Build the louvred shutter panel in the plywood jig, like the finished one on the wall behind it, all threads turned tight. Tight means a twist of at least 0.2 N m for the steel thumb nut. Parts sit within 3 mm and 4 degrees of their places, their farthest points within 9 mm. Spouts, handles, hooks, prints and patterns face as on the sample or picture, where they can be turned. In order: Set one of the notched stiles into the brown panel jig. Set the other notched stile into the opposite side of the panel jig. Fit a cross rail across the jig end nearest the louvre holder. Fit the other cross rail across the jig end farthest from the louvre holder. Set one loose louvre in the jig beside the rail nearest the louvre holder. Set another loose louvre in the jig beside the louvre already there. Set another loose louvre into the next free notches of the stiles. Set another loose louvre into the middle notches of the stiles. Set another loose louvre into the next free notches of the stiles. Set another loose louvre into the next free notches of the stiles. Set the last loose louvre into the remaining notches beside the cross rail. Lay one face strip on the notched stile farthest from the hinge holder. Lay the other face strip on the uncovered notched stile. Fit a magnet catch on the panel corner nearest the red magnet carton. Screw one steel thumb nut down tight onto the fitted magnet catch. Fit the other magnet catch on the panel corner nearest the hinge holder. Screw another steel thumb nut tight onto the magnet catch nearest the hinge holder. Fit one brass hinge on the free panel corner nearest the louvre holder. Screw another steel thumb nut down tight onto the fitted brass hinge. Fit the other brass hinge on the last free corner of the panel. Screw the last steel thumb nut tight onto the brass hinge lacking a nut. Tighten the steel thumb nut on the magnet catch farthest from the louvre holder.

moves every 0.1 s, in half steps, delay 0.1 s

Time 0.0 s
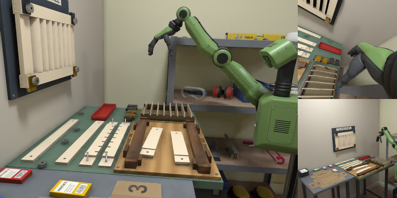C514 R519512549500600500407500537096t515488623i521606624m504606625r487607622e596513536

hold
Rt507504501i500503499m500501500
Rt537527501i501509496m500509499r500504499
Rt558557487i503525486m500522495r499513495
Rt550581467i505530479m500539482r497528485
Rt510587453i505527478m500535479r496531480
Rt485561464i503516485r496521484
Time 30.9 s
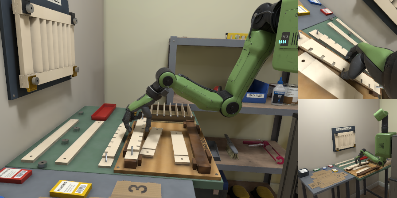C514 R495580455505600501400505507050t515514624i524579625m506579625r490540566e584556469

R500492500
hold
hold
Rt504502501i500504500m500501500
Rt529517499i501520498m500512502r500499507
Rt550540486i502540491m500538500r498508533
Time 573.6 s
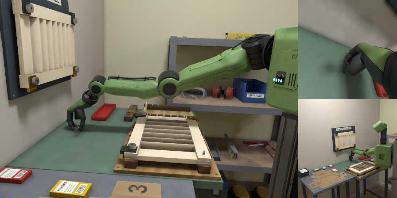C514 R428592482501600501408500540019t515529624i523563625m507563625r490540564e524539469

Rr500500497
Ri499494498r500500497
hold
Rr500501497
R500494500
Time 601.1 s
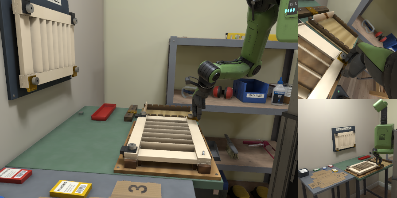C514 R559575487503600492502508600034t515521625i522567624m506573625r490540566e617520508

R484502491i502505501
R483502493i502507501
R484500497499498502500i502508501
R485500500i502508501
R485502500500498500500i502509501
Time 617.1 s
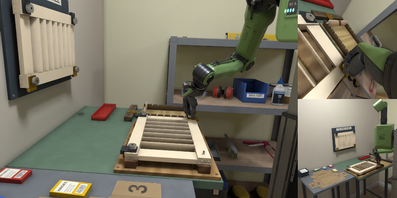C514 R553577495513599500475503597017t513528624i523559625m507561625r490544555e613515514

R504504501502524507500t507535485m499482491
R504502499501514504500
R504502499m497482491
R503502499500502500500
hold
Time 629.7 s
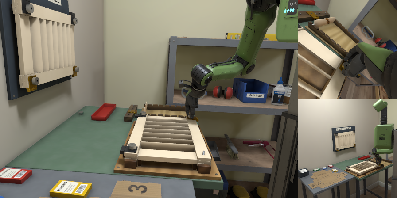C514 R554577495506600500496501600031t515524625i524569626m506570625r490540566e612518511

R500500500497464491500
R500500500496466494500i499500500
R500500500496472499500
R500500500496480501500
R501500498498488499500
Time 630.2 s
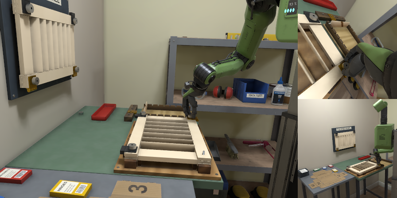C514 R554577495513599500465505594031t515524625i523569626m506570625r490540566e614513516

hold
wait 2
R500500500
Rt500506500i500494500m500495500
R498500499
Rt500506500i500493500m500495500
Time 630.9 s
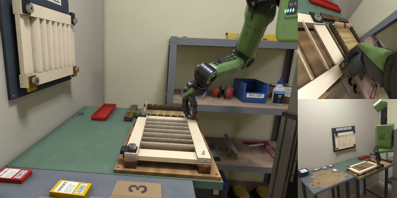C514 R554577495514599500460506592029t515525625i523568626m506569625r490540566e614512518

Rt500500499i500493500m500495500
Ri500498499m500495500
Rm500495500
Rt502515496i499491497m500495497r500500499
Rt503528491i498486496m499491495r500500497
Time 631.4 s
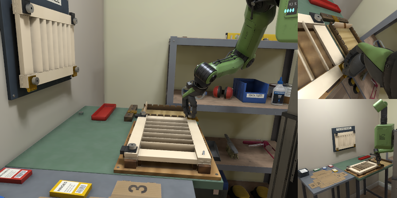C514 R553577495514599500461505592021t514526624i524562625m506562626r490540566e614512517

Rt503528491i498486496m499490495
R500500500r500500497
Rr500500497
Ri497486495m500490495
Rt504530488i497485494m500489494r500500497
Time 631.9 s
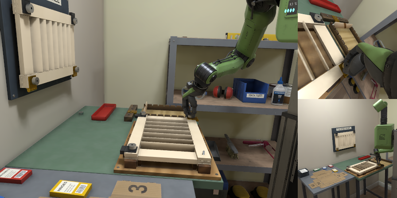C514 R553577495513599500460505592016t514529624i524560626m505561625r490540562e614512517

Rt504533486i497483493m500487493
R500500500500506500500t505536484i497482492m500486493r500501497
R500502500502516501500
R500502500504524501500r500501498
R500502500504526501500i496483493r500501498
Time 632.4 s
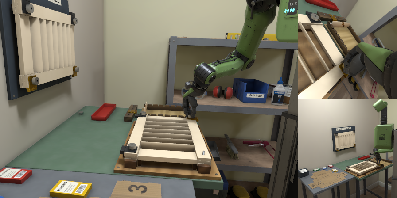C514 R553577495513599500468504595015t513530624i525559625m506561624r490541558e614513516

R500504500504528501500
R502504501503528505500
R502504501503522505500t510535484m499484492r500501500
hold
Rt513534485
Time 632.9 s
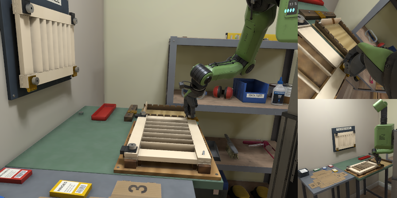C514 R553577495510600500489501599014t509531623i525559625m507562625r490542556e612518511

hold
hold
R504502501500514506500
R504502501501526511500t514534484i495483493
R504504501502530513500
R504504501502528513500t516535484
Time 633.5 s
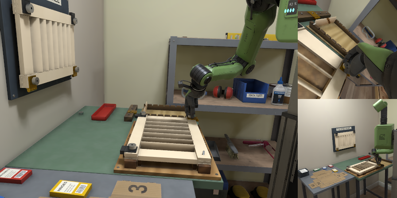C514 R553577495505600500501500600015t509531623i525559625m507562625r490543556e612519511

R502502501501518509500
Rt517534485i495481492m498483492
hold
R500504500t518535484
R500500500500500500500
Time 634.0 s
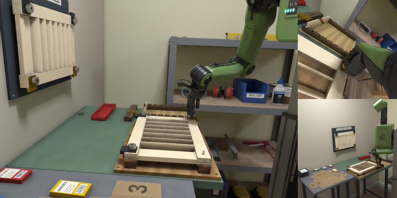C514 R554577495499600500511500599015t509531623i522561626m505561624r490543556e612520510

hold
hold
hold
R500500500500500500500t518535483m501485492
hold
hold
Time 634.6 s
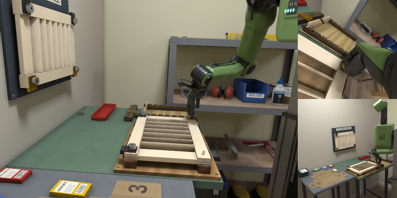C514 R554577495499600500509500600016t511530624i521561626m506561624r490543556e613519510

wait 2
Rt513527490i499484494m498489495
Rt505510498i500494499m499496499
Rt500499500i500501500m500501500
Rt500498500i499502500m501502500
Rt501497500i499503500m501503500
Rt502497500i499504500m501504500
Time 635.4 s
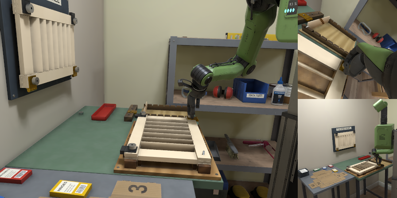C514 R554577495499600500510500600021t510527624i521564626m507563625r490543556e613519510

Rt503495500i501506499m500507500r500498504
Rt503497500i502505499m499505500r500497506
Rt502499500i502503499r500498507
Rr500500506
Rt501501500i501500500r500500504
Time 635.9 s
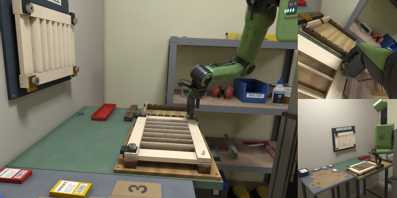C514 R554577495499600500510500599031t514523624i523570625m506570625r490540563e612519510

hold
hold
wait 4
R498500499501496498500
R498498499499490496500
R498498499499480491500
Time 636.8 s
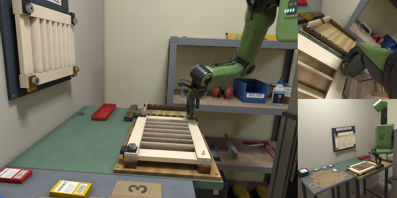C514 R553577495500600500508500600030t515524624i524570625m506570625r490540566e612519510

R497500501498472487500
R497500501498466487500
R498500499498464487500
R498500499497464491500
R498500499496466494500
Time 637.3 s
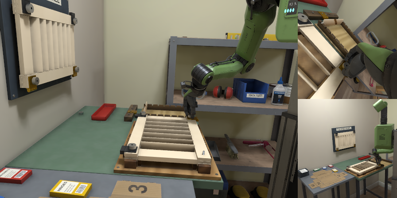C514 R553577495512599500480502598030t515524624i524570625m506570625r490540566e612517513

R500500500496472499500
R500500500496478501500
hold
hold
R501498498500500500500
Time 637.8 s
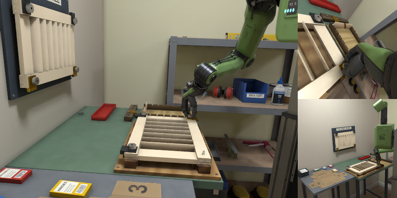C514 R553577495513599500461506592030t515524624i524570625m506570625r490540566e614512518

hold
Rt500503500i500497500m500497500
Rt500504500i500496500m500496500
Ri500496500m500496500
R500502500t500503500i500496500m500496500
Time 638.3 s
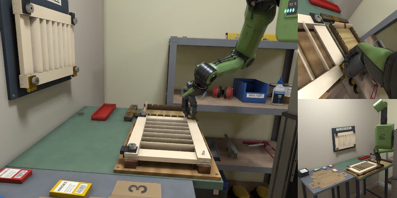C514 R553577495513599500461506592025t515527624i524567625m506566625r490540566e614512518

Rt500498500i500496500m500496500
Ri500496500m500496500
Ri500496500m500501500
Ri500495500m500501500
Ri500495500
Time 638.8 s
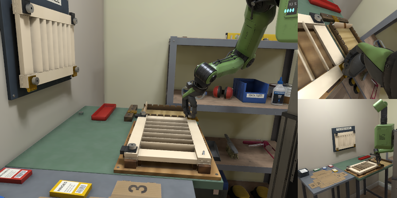C514 R553577495513599500461506592022t515525624i524562625m506564625r490540566e614512518

Rt501512498i499495498m500494498r500500499
R500500500t503526492i498489495m499487495r500500497
Rt504535486i497483492m499483492
Rt503526490i498488495m499488495r500500497
Rt503524491i497490496m500489495r500500497
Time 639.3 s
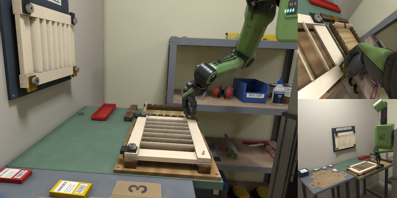C514 R553577495513599500461505592016t515529624i524558624m506561624r490540563e614512518

Rt503527489i497488495m500488494
Rt503531487i497486494m500486493r500500497
Rt504532486i497485494m500485493
Rr500501497
hold
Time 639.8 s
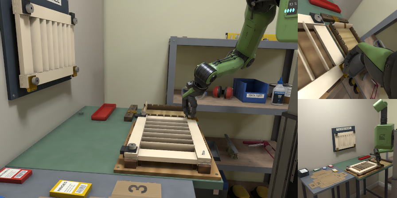C514 R553577495513599500461505592016t515529624i524559625m507561624r490540559e614512518

hold
Rt503532486r500501499
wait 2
Rr500501499
R502500501500502500500
R502500501503512499500
R502502501503522499500
R501502498504526501500
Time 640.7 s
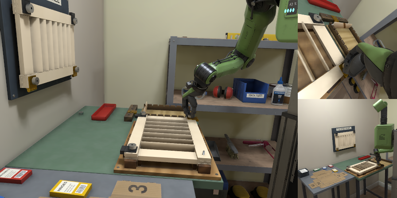C514 R553577495513599500464505593016t514529624i523559625m507562625r490543556e614513517

R503502499504528501500
R503502499503528503500t507532487i498486495m498483492
R504504499503524505500
R504502501501516504500
R502502501
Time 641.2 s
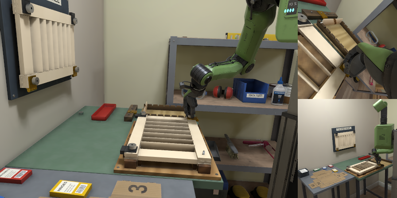C514 R553577495511599500487502599015t511530623i525558625m507562625r490543556e612518512

Rt510531486
hold
R502502501500502500500
R502502501501512504500t512531486m499482491
R504502501501524511500
R504502501502530513500
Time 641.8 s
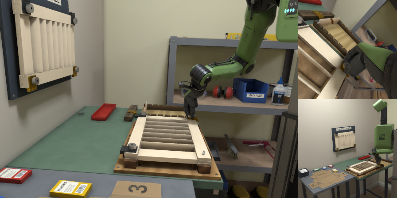C514 R553577495508600500493501600014t511531623i526558625m507562625r490543556e612519511

R504502499502528513500
R504502499501518509500t515531486i495487494
hold
hold
Rt517531486m498481490
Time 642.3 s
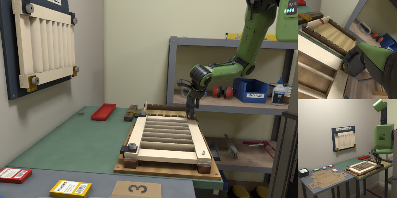C514 R553577495499600500511500599014t509531623i525558625m508563625r490543556e612520510

R500500500500500500500
hold
hold
Rt518532485m497480490
R500500500500500500500
hold
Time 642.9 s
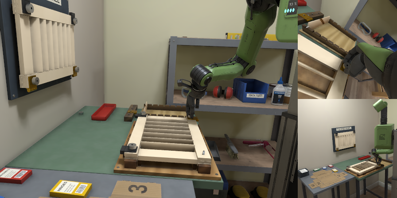C514 R553577495499600500510500600015t510530623i525558625m509563625r490543556e612519510

Rt519533485i496485493
hold
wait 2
Rt513529488i496485494m495482491
Rt507513497i498494498m498493497
Rt500499500i500501500m501501500
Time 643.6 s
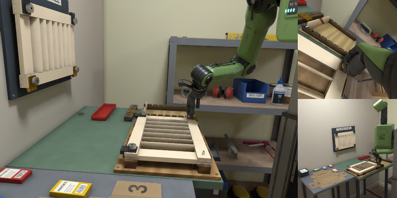C514 R554577495499600500509500600016t513529623i525560625m509561624r490543556e613519510

Rt500498500i500502500m503503500
Rt501497500i500503500m502504500
Rt501497500i500504500m501504500
Rt502494500i500508500m500508500r500499504
Rt501496500m498508500r500498506
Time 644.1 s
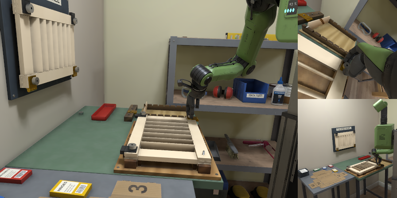C514 R553577495499600500510500600024t513526624i525564625m511566625r490543556e612519510

Rt501498501i499505500m497504501r500497507
Rt501500501m497500501r500499505
Rr500500504
Rm499499500
Rm499500500r500500502
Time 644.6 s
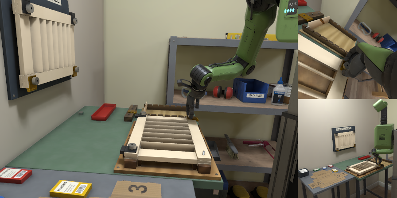C514 R553577495499600500510500599034t515522624i524571625m507572625r490540564e612519510

hold
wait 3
R501500498500502500500
hold
R501498498500502500500
hold
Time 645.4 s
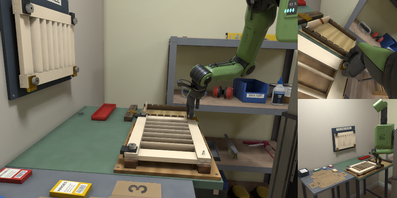C514 R553577495499600500511500599034t515522625i524571625m506572625r490540566e612520510

R500500500
hold
R502492501499498504500
R504480501499494508500
R501474504500482506500
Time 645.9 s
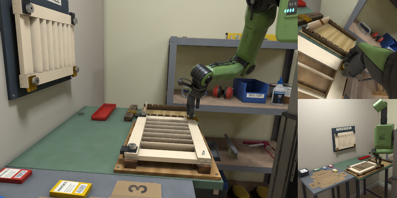C514 R554576495497600500510500599034t515522625i524571625m506572625r490540566e612519510

R498474506499470502500
R496478505501464498500
R498480506501462498500
R499482502501462496500
R500482500502462494500
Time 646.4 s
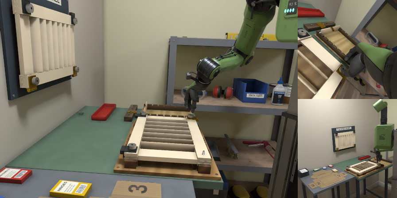C514 R553570496497600499481500598034t515522625i524571625m506572625r490540566e613509520

R500482500502462494500
R501484498502462494500
R499484497502464492500
R499484497504464493500
R499486496505464491500
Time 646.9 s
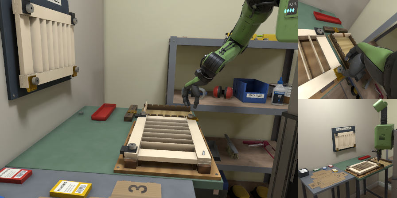C514 R553565496503600501448500585034t515522625i524571625m506572625r490540566e610497529

R500486494505464491500
R500488494502470492500
R502492494502478494500
R501496496501488496500
hold
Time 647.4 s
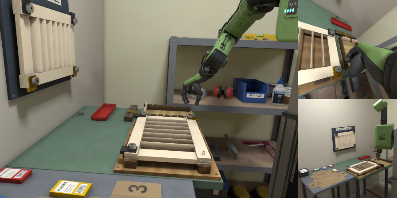C514 R554562495509599506427502568034t515522625i524571625m506572625r490540566e603486535

hold
hold
R500508500e500508500
R500524500e500524500
R501538498e503540499
R501544498e503546499
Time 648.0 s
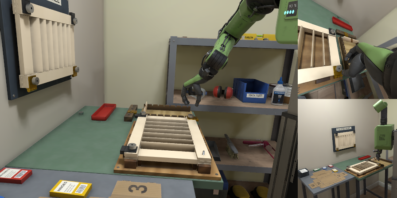C514 R554564495509599506426502568034t515522625i524571625m506572625r490540566e602488535

R501540498e497542501
R500530500e497530501
R500514500e497514501
hold
hold
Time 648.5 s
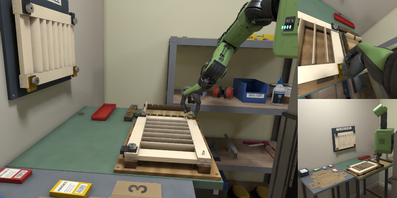C514 R554573495509599506426502568034t515522625i524571625m506572625r490540566e602497535

R500506500
R497514501499500497500
R497518501
R500518500499500496500
R501512498
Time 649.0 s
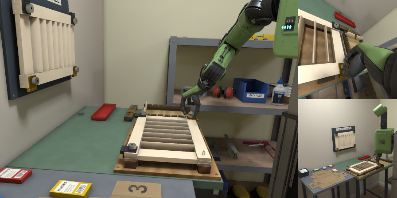C514 R553576495510599506426503568034t515522625i524571625m506572625r490540566e605499534

hold
hold
hold
R498500499501492498500t500503500i500499500m500498500
R498500499501486496500t501509499i499497500m500496499r500500498
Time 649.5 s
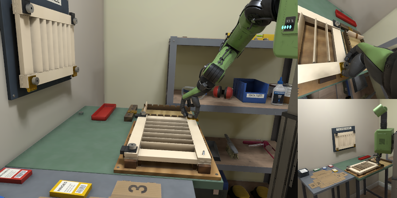C514 R553577495511599506426504567034t515522625i524571625m506571625r490540566e607502533

R500500500501490498500t500503499i500499500m500498499r499500500
Rt500499500m500499500r500500501
Rr500500501
R500500500
Rt500503500i500496500m500496500
Rt500505500m500495500
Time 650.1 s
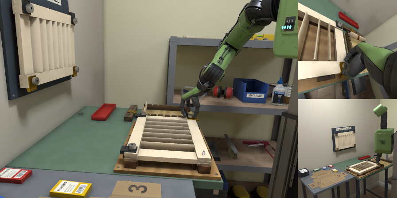C514 R553577495512599507422505563030t515525624i524570625m506569625r490540566e605500534

Ri500495500m500495500
Rt500499500i500495500m500495500
Ri500495500m500495500
Ri500495500m500495500
Rt500502500i500499500m500499500
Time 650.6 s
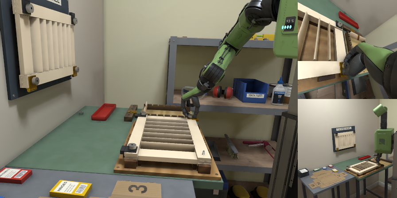C514 R553577495512599507422505563021t515525625i524562626m506561626r490540566e605499534

Rt501516496i499494498m500494497r500500498
Rt503529490i498488495m499488494r500500497
Rt504536485i497483493m499484491r500500497
Rr500500497
Rt505535485i496482493m499484492r500500497
Rr500500497
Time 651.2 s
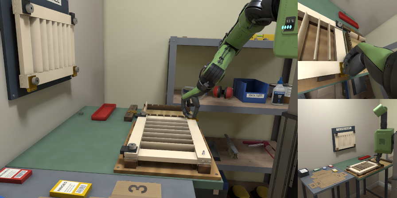C514 R553577495512599507422505563016t515529624i524561625m506559624r490540563e605499534

Rr500500497
hold
Rt505536485r500501497
hold
hold
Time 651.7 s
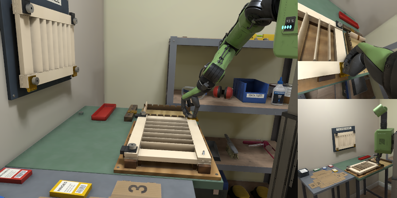C514 R553577495512599507422505562016t514528624i522560625m505558625r490541558e605499534

R500500500t505536484r500501499
hold
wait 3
R500500500499508502500
R500500500499518504500
R502502501498528506500
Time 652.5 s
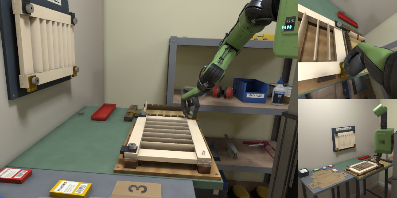C514 R553577495511599506425505566016t513529624i522560625m505559625r490542556e605500534

R501502503498534506500
R501502503499536508500
R501502503498538508500
R504502501498538508500
R504502501499536508500t513535485i498485494r500501499
